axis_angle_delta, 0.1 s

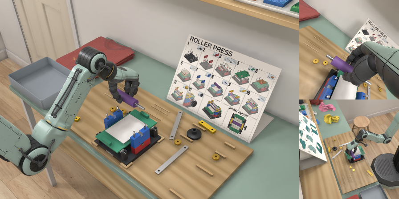R 608 157 177, 1 1 -100, 97 24 1, 25, tips 20 35 148, 30 78 150, 8 79 150, -13 52 68. Base. Camera 174 -765 965, 40 67 -62, 84 -54 -4

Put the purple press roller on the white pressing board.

position: -2.1 -4.3 1.6; rotation: -0.49 0.87 -0.09 0.6; gripper: 1.0; thumb: 0.4 3.4 -1.3; index: -0.2 -2.0 -0.7; middle: -0.1 -1.5 -0.6; ring: 0.0 0.0 0.0
base: 0.0 0.0 0.0
